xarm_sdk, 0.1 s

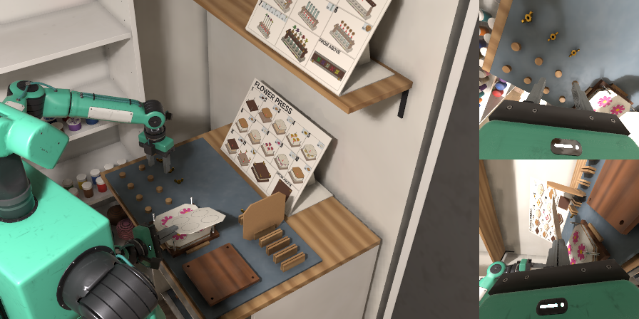R 493 61 127, 98 -7 -16, -18 -38 -91, 1. L 679 313 114, 0 0 -100, 12 -99 0, 55. Base. Camera -283 -822 1366, 59 49 -64, 64 -77 0
right.set_servo_cartesian([493.4, 61.3, 126.6, -100.2, -22.9, -90.1])
right.set_gripper_position(6)
left.set_servo_cartesian([679.2, 313.1, 113.8, 179.9, -0.1, 6.8])
left.set_gripper_position(422)
base.move(0.0, 0.0, 0.0)

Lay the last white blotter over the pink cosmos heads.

right.set_servo_cartesian([501.4, 98.7, 108.5, -97.2, -10.5, -91.0])
right.set_gripper_position(0)
left.set_servo_cartesian([679.1, 312.8, 113.7, 179.9, -0.2, 6.8])
base.move(-0.2, 0.0, 0.0)
